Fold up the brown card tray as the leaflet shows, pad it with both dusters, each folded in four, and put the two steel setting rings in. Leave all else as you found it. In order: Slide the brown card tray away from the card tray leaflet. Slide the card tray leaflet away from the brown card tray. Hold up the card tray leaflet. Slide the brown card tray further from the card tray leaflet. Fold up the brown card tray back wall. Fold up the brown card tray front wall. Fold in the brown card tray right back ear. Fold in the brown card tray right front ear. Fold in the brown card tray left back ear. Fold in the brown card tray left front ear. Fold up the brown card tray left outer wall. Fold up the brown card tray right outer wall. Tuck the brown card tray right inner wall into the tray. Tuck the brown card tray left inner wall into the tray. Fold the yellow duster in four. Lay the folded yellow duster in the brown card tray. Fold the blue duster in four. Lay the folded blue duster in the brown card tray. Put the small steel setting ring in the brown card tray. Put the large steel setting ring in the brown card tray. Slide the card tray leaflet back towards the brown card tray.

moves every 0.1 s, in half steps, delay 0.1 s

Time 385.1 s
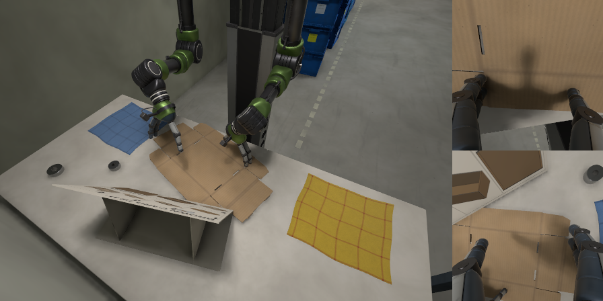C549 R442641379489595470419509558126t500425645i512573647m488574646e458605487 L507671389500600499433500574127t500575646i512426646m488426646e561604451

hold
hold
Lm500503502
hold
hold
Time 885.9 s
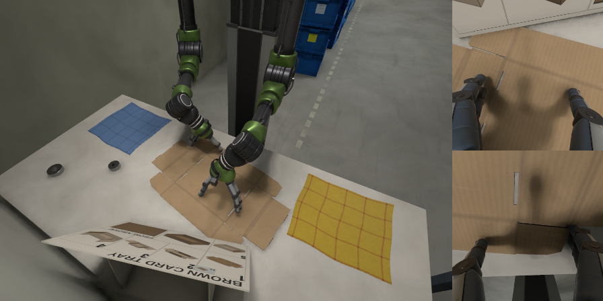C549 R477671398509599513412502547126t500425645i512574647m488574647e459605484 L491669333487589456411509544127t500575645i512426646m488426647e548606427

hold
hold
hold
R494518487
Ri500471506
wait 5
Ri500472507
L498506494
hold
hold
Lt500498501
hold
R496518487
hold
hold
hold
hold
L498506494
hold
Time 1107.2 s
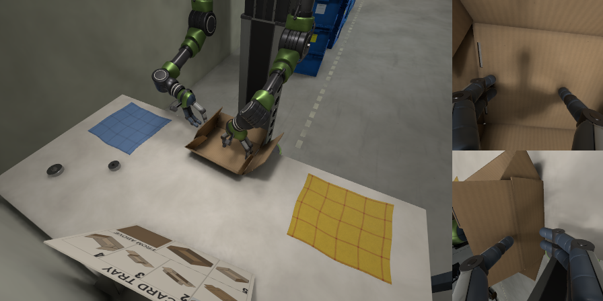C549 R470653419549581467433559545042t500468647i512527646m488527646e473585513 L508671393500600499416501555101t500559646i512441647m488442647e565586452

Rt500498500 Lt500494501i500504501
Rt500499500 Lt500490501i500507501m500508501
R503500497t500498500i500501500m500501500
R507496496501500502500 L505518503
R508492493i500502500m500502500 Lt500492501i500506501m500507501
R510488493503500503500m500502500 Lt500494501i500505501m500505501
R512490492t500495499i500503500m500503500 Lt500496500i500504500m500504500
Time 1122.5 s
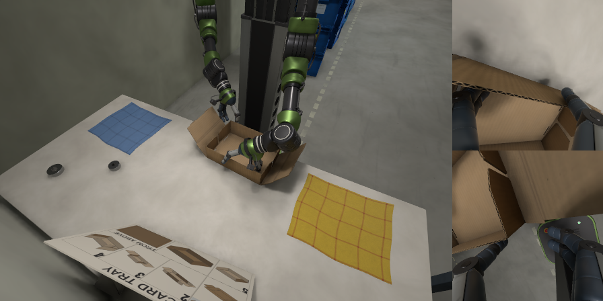C549 R503663431512595472439529573064t500459646i512540646m488540646e476584539 L510665366468594507408467521114t500565646i512438647m488431645e563582434

R502496525 L499516509502502508500i500498500m500509503
R502498539 L499518509t500499500m500509503
R496496545 Lm500510504
R488496548 Li500497500m500512504
R470496545501496497500
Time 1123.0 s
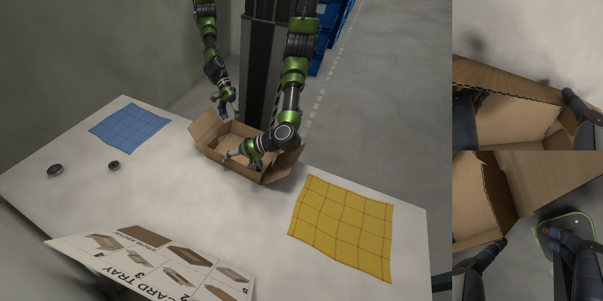C549 R502662437511595472439529574065t500458645i512540646m488540646e475583547 L511665366468594507408467521114t500565646i512438647m488431645e563582434

R451496545498490494500 Li500496499m500513504
R429494548495484491500 Lt500498500m500514504
R411492551492482488500 Lm500515504
R406490549492480488500 Li500495499m500516504
R411490543492480488500 Lt500499500m500517505
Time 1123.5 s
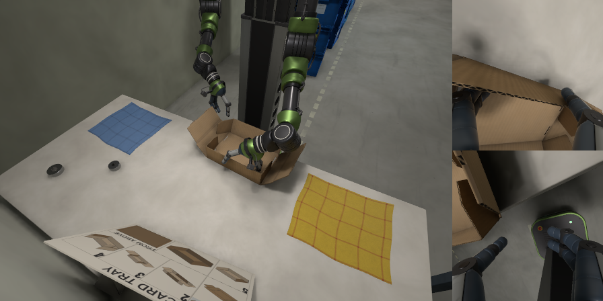C549 R489660448519594470434535567065t500458645i512540646m488540646e488580552 L511665366468595507408467521113t500564645i512438647m488432645e563582434

R424492524494482489500 Li500495499m500518505
R435494502497484490500 Lm500519505
R438496478499486490500 Li500496499m500519504
R436496457501486491500 Lm500519504
R432496444501488491500 Lm500520504
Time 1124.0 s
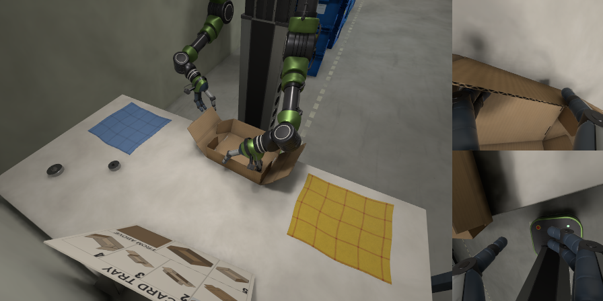C549 R474659450531590469430544556065t500458645i512540646m488540646e491584538 L511665366469595507408468521114t500565645i512436647m488433646e563582434

R432496438501488491500
R439494440499488492500 Lm500521504
R447492445499488492500 Lt500499501m500522504
R467488450498490492500t500501500
R491484452
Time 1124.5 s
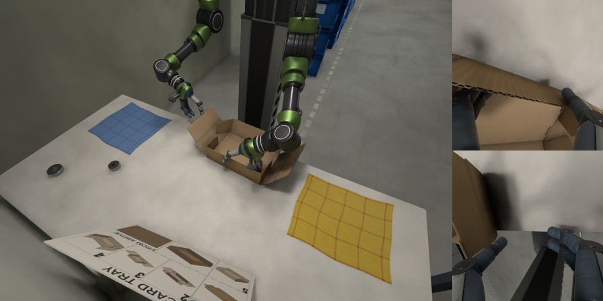C549 R461657437540587472428549550065t500458645i512540646m488540646e477586521 L511666366468595507408467521108t500564645i512434646m488446649e563582434

R521478447499498496500 Li500500501m500492499
R547472437 Lm500485497
R563470434t500501500i500499500m500499500 Li500502502m500485497
R566472435 Lm500490498
R561478447497500499500t500502500i500498500m500498500 Li500503502m500491498
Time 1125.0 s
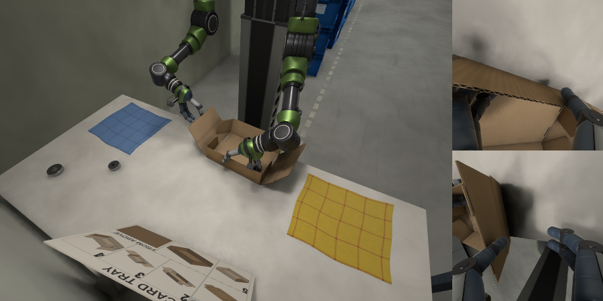C549 R468652424542586472428550548064t500459645i512540646m488540646e475586517 L510666366468594506408467521110t500564646i512433645m488443648e563582435

R552484458497500497500t500507499i500495500m500495500 L501516508i500504502m500491498
R543488470496500495500t500512498i500491499m500491499 Li500504503m500490498
R536490476t500515498i500488499m500488499 Li500505503m500490498
R533492477497502497500t500496502i500501501m500501501 Lt500500499i500506503
R531494480497500497500t500490502m500505501 Lt500501499m500492498
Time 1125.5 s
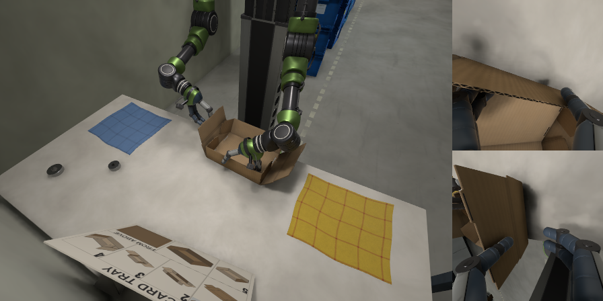C549 R478649416544585471429553548040t500473644i512530645m488530646e475586516 L510665366468594506408467521112t500564646i512433646m488437647e563582435

R529498480t500488502 Li500507502
R529500480497500497500t500492501 Li500507503
R529504480t500496500i500500499m500500501 Li500508503
R527508481t500498500i500499500m500499500
R526510481499500498500t500501500i500498500m500498500 Li500509503
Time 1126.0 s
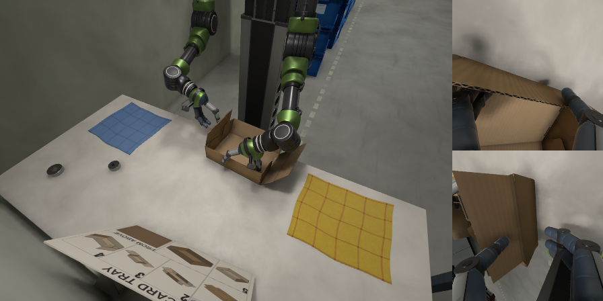C549 R484649412545584469431555547057t500462646i512535646m488536647e475586514 L510665366468595506408467521114t500565645i512434646m488435646e563582435

R524510482499500498500t500506499i500495500m500495499 Lt500500501m500495499
R522512485t500511498i500491499m500491499 Li500510503
R520514485t500500501i500501500m500500499
R519516488503500503500t500497501i500503500m500502500 Li500511503m500496499
R517516488t500494502
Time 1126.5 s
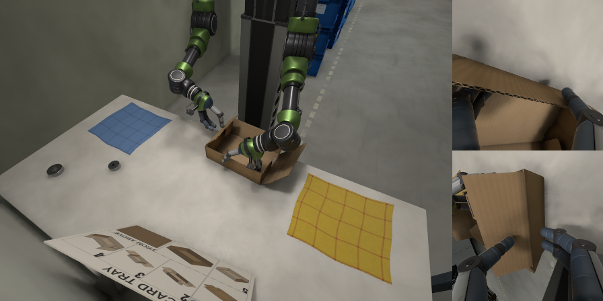C549 R489651409546583469431556547043t500470645i512531646m488531646e475585511 L510665366468594506408467521114t500565646i512434646m488435646e563582435

R515514489504500505500t500494501i500501500 Li500512503m500496500
R514514491t500494501 Lt500499500m500497500
R511514494 Li500513503
Rt500495500
R504506499501500502500
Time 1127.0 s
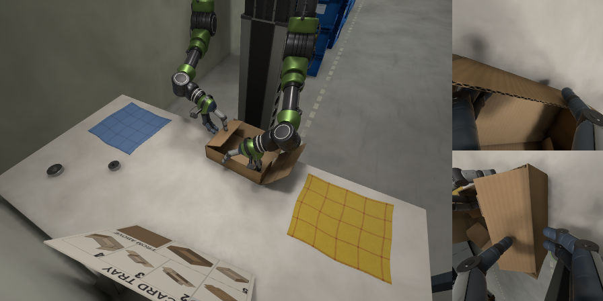C549 R491653407545584470430554547050t500466645i512533646m488533646e475585510 L511665366468595507408467521113t500565646i512435646m488435646e563582434

Lm500497500
Rt500498501 Li500501500m500498500
Rt500499501 Li500493498
R504504499503500503500t500501500i500499500m500499500 Li500491498m500500501
R504506499504500507500t500509498i500494499m500494499
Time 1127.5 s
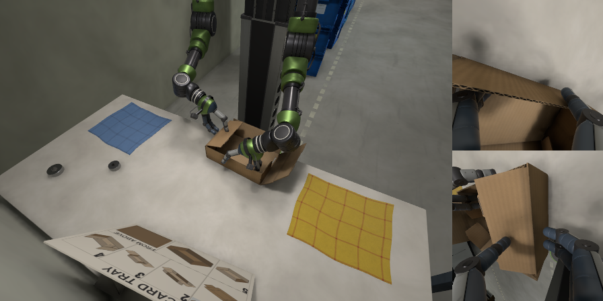C549 R491653407544584470430554547052t500464646i512533646m488533646e475585510 L510665366468594507408467521110t500565646i512442648m488434645e563582434

R506508498507500510500t500515497i500489498m500489498 Li500494499
R504510499508500512500t500523494i500483496m500484496 Li500494499m500501502
R504512499511500513500t500515497i500490499m500490499 Li500493498
R503514501511500513500t500494502i500508502m500508502 Li500493498m500502502
R504516501511500513500t500488504i500512503m500512503 Lt500500499i500494498
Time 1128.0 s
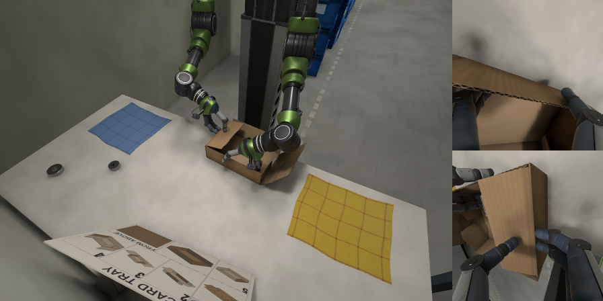C549 R492654406539588473427548549023t500479642i512519644m488519644e475585509 L510665366468594507408467521112t500565646i512438647m488434646e563582434

R504516501511500513500t500486504
R508516498511500515500t500489504i500503501m500503501 Li500499500m500503502
R508516498511500515500i500499500 Li500502501
R508516498512500517500t500502500m500498500 Li500503501
R506516498512500517500t500511497i500494498m500494498 Li500503501m500503502
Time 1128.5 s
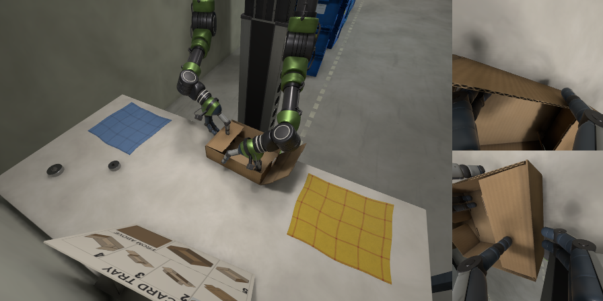C549 R492656406530593480423536552048t500465647i512530647m488530647e476585508 L510665366468594507408467521114t500565645i512434646m488435646e563582434

R504518499511500515500t500518495i500489497m500489497 Lt500500501i500504501m500503502
R501522502511500513500t500525492i500484495m500484495
R499520503510500512500t500520494i500488497m500489497 Lm500503501
R498514501508500512500t500510498i500491499m500491499 Li500501500
R500516500508500512500t500502501i500495500m500495500 Li500499500
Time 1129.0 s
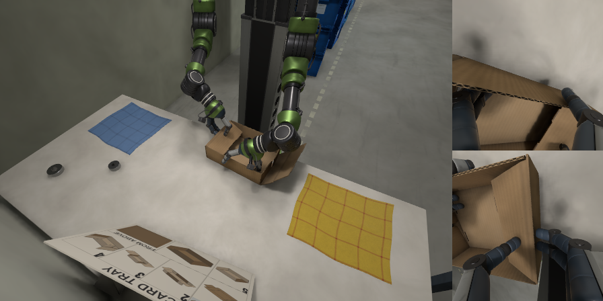C549 R493658406521597486420525554020t500482641i512519644m488520644e476584505 L510665366468594507408467521112t500565646i512437647m488435646e563582434

R500516500507500510500t500498502i500500501m500499501 Lm500504502
R500518500507500508500t500498502i500502502m500502502
Rt500496502i500503501m500503501 Lm500505502
Ri500501501
Rt500497501i500501500 Lt500499500
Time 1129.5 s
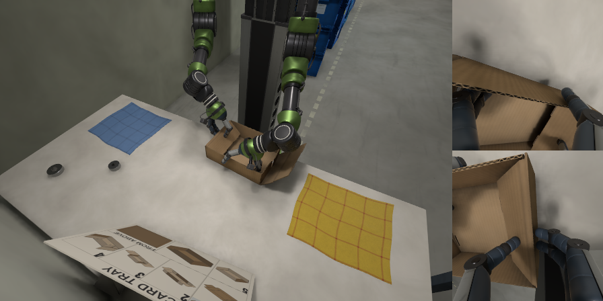C549 R493660406515598490419518555026t500478644i512521645m488521645e477584504 L511665366468594507408467521112t500565646i512437647m488435646e563582434

Rt500497501i500501500m500502500 Lm500505502
R499506504t500498501i500502501m500502501
R499508504503500503500t500502500i500499500m500499500 Li500498500
R499510504507500508500i500499500
R497514505510500512500 Lm500506502
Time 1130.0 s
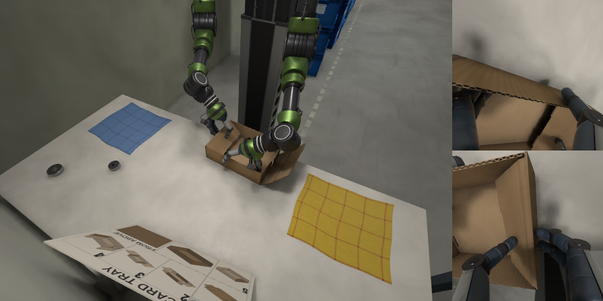C549 R493660406514598490418518555029t500476644i512522646m488522646e477584503 L511665366468594507408467521112t500565646i512437647m488435646e563582434

R497516505511500515500t500503500
R497516505511500513500t500502500
R495514506508500512500
R494514506507500508500 Li500497499
R494512506506500506500
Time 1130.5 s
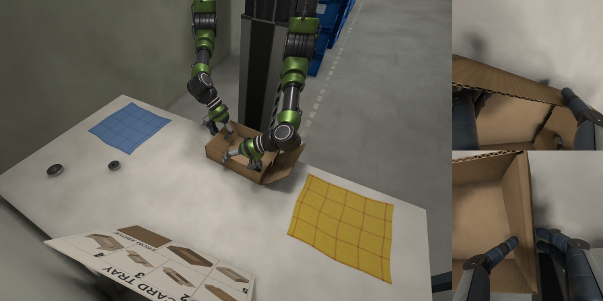C549 R492662406506600496417507556027t500477644i512521646m488521645e477584501 L511665366468594507408467521112t500565646i512437647m488436646e563582434

R494512506506500506500
R494510506504500507500 Lm500507503
R494510506504500507500 Li500496500
R495508506504500505500
R495508506t500503500i500499500
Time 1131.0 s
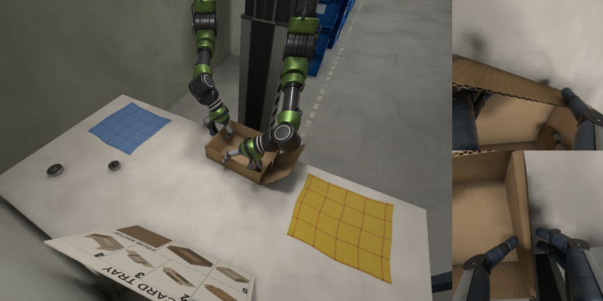C549 R492663407501600499417502556027t500477644i512521646m488521645e478583500 L511665366468594507408467521112t500565646i512437647m488436647e563582434

R495506506503500503500t500505499i500497499m500497500
Rt500506499i500496499m500496500
Rt500507498i500496499m500496499 Li500496499
Rt500508498i500496499m500496499 Lm500507502
Rt500509497i500496499m500496499
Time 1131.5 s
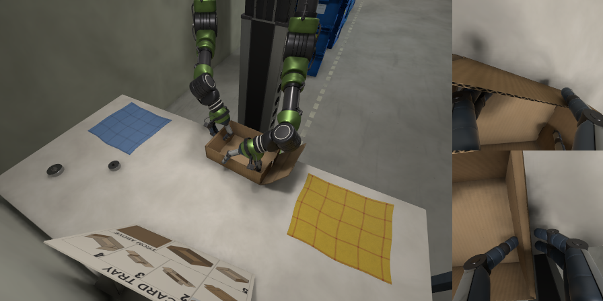C549 R492664407500600500417500556023t500478644i512518645m488518645e478583499 L511665366468595507408467521112t500565646i512437647m488436647e563582434

Rt500510497i500496499 Lm500507502
Rt500511497i500496499m500497499
Rt500512497m500497499
Ri500496499m500496499 Li500495498
R495506506t500513496m500496499
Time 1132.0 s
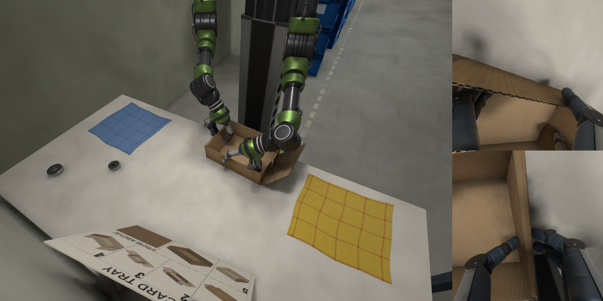C549 R492664407500600500417500556017t500480644i512514644m488514644e478583499 L511665366468595507408467521111t500565646i512437647m488436647e563582434

Ri500495499m500495499
R494510506t500514495i500494498
R494512506t500514495m500494498 Li500498500
Rt500515495i500493498m500493498 Li500499500
R494514506t500516494i500492497m500493497
R494516506m500492497 Li500500501
Rt500517494i500491497 Li500501501
Rt500517493m500491497
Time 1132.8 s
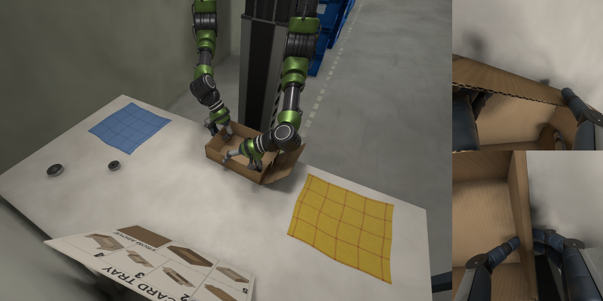C549 R492664407500600499417501556016t500481643i512514644m488514644e478583499 L511665366468594507408467521113t500565645i512434646m488436647e563582434

Rt500518493i500490497m500490497 Li500502501
hold
Rt500519493i500488496m500489496 Li500503501
Rt500520492i500488495m500488495
Li500504501
R495512506
R497506505 Li500505502m500506502
R501502502
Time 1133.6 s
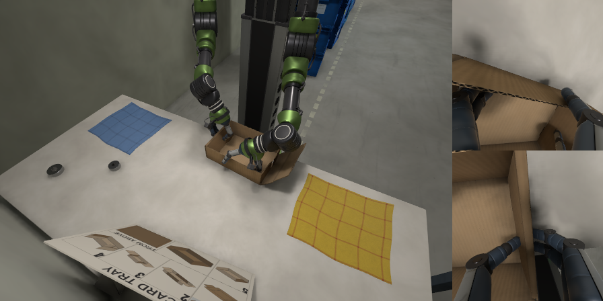C549 R492664407500600499417500556015t500482643i512514644m488514644e478583499 L511665366468595507408467521113t500565645i512434646m488437647e563582434

R503498501 Li500506502
R502496499t500517493i500489496m500489496
R504496499t500514495i500490497m500490497 Li500507502
R504498499t500511497i500493498m500493498
R506502498t500507498i500495498m500495498 Li500508502
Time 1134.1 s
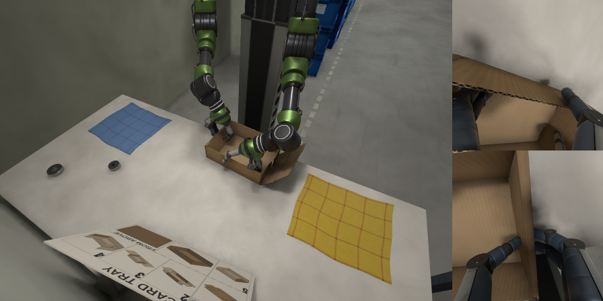C549 R492664407500600500417500556015t500483643i512515645m488515645e478583499 L511665366468595507408468521113t500565645i512434646m488437647e563582435

R504510499t500503499i500497499m500497499
R504518499t500499500i500499500m500499500 Li500509502
R504526499t500498500i500499500m500499500
R504530499 Lm500506502
R504528499t500499500i500498499m500499499 Li500497499
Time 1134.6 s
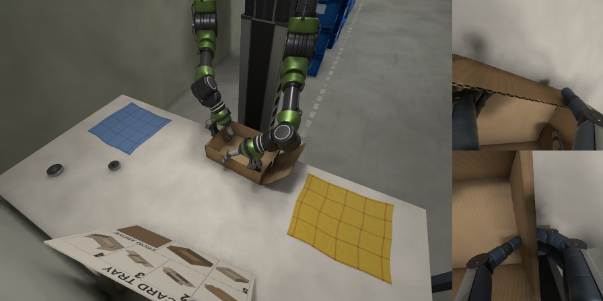C549 R493666406500600500417499556020t500481644i512519646m488519646e478583497 L511665366468595507408467521109t500565646i512442648m488436646e563582434

R502522499i500498499m500498499 Li500495499
R500516500499500498500t500502500 Li500495499
R498510501496500495500t500510498i500491498m500491498
R495506504493500492500t500518493i500484495m500484495 Li500497499m500507502
R494506506493500490500t500521490i500481493m500480493 Li500496499
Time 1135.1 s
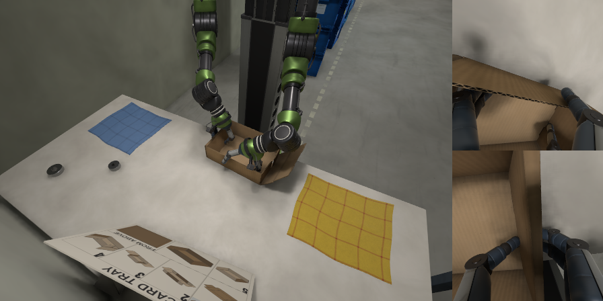C549 R493669406501600499417502556022t500481644i512520646m488520646e478583497 L511665366468594507408467521110t500565646i512439647m488436646e563582434

R492506507493500490500t500521490 Li500496499
R492504507493500490500i500482494 Li500495499
R492504507492500488500i500484495m500484495 Lm500507503
R494502506492500488500t500519492i500486496 Li500495499
R493500504491500486500 Li500494499
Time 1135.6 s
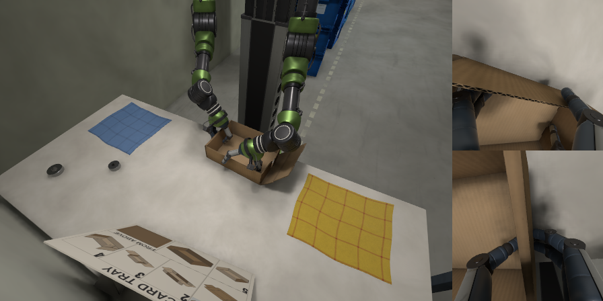C549 R492670407509599494418511556011t500486642i512513644m488513644e477583500 L511665366468594507408467521111t500564646i512438647m488436646e563582434

R493500504491500486500t500518492i500488496m500487496
R495500504493500490500t500515494i500487496m500487496 Lt500501500m500508503
hold
Rt500517492
R499502503t500519491i500488495m500487495
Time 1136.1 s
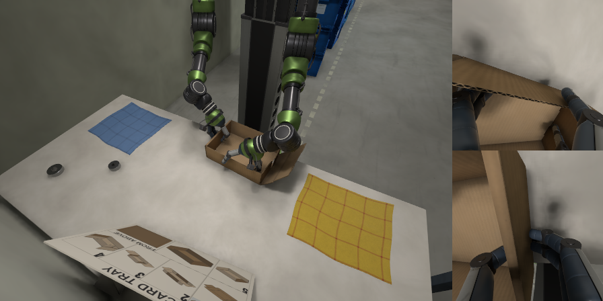C549 R491669407516598489419520555005t500488643i512510644m488510644e476584502 L511665366468594507408467521113t500565646i512436647m488436647e563582434

hold
Lt500499500
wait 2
R501504502504500505500
R500506500507500510500
R502506499511500515500 Lm500508502
R502508499511500515500
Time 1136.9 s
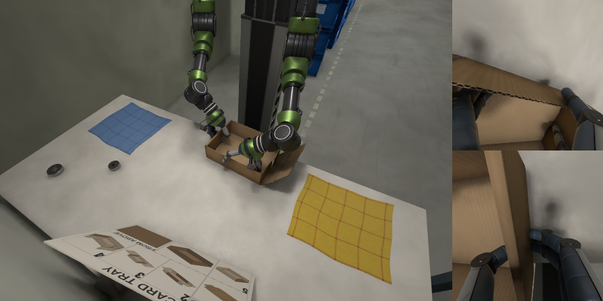C549 R491669407512599492418514555004t500489643i512510644m488510644e476583501 L511665366468595507408467521112t500565646i512436647m488436647e563582434

R502510499512500517500
R502510499512500517500 Li500497500
R502510499514500517500
R502510499514500517500
R501512502514500517500
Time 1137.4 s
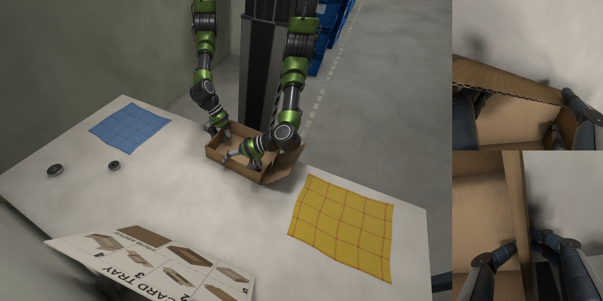C549 R491670407499600501417499556003t500490642i512510644m488510645e478582497 L511665366468594507408467521112t500565646i512436647m488436647e563582434

R501512502512500517500
Rt500516492i500486494m500486494
R499510503
hold
Lm500509502
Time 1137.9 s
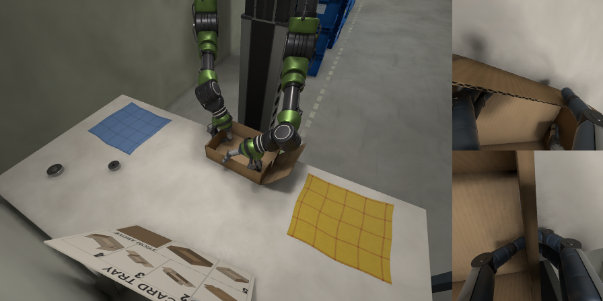C549 R492670407492599506418490556003t500491641i512511645m488511645e479582494 L511665366468594507408467521112t500565645i512436646m488436646e563582434

Li500498499
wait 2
R499510503499500498500
R499508503496500495500t500513494i500487495m500487494
R499506503495500491500t500509497i500491497m500490496
R499504503495500491500t500505499i500494498m500493498
R499502503494500489500t500502499i500498499m500498499 Li500498500m500509503
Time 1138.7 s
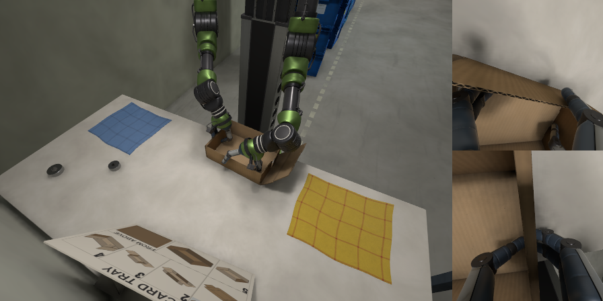C549 R491670407495600503417494556004t500490642i512511645m488511645e478582495 L511666366468594507408467521112t500565645i512436646m488436646e563582434

R499498503493500492500t500500499i500501500m500501500
R498490501496500493500t500499499i500502500m500502500
R498480501i500501500
R497468499
R497460499 Li500498500
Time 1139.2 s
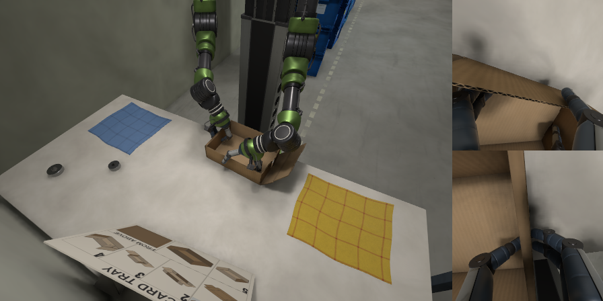C549 R491667407500600501417500556009t500487642i512513645m488513645e478583498 L511665366468595507408467521112t500565645i512436646m488436646e563582434

R497456497 Li500498501
R497454497t500493503i500503501m500502501
R496458495t500497502i500500501m500499500
R497462497t500503500i500496499m500495499
R497466497t500512495i500489496m500490496 Li500498500
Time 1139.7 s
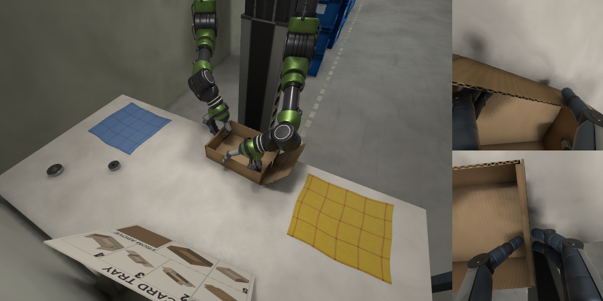C549 R491657406500600500417500556011t500485643i512513646m488513645e478583500 L511665366468595507408467521112t500565645i512436647m488436647e563582434

R499468496t500498502i500501501m500501501
R499468496t500497502i500500501m500500501
R499470496t500504499i500495499m500495499
R499480498t500509496i500492497m500492497
Rt500498502i500503501m500503501
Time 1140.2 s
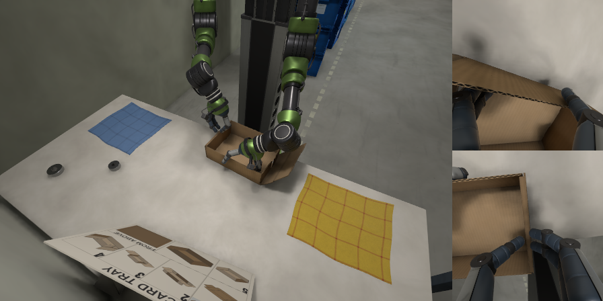C549 R490651406500600501417500556000t500490642i512508644m488508644e478583500 L511665366468595507408467521112t500565645i512436647m488436647e563582434

Li500498499
Rt500494503
hold
hold
hold
R498500501 Lm500508502
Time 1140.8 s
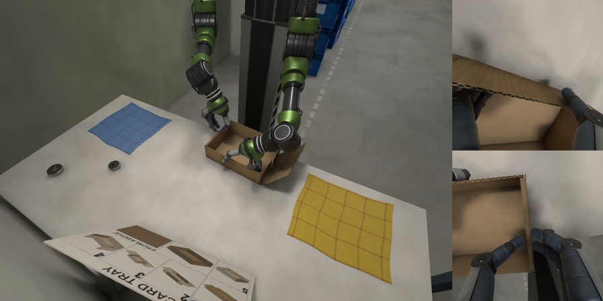C549 R490651405500600501417500556011t500485645i512513646m488513646e478583500 L511666366468595507408467521112t500565645i512436646m488436646e563582434

hold
Li500498500
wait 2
R498502501t500502500i500499500m500499500
R496502501t500507497i500495498m500495498
R494502500t500502500i500498500m500498500
Rt500507497i500494498m500494498
R496504501t500500502i500499501m500499501
